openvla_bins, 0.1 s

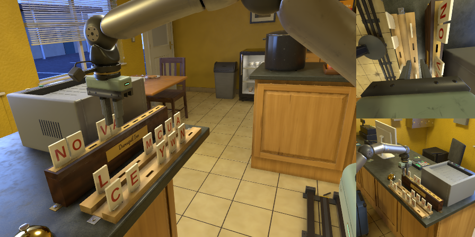R -170 8 643, 3 92 38, -90 -14 42, 24. Base. Camera 405, -7 -93 -35

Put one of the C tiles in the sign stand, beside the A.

133 141 116 138 130 122 56 128 128 128
